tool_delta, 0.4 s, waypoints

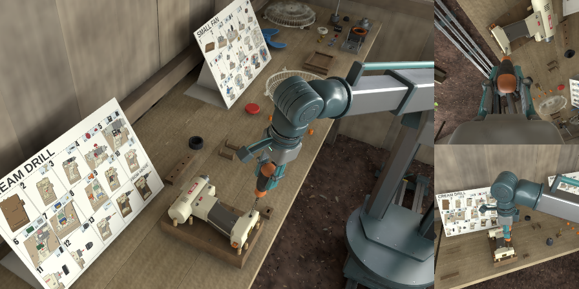R 143 665 632, -11 99 10, -56 -15 82, 29. Base. Camera 920, 3 67 74, 100 -5 0

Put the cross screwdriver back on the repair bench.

R507523502516495504471 B500500500
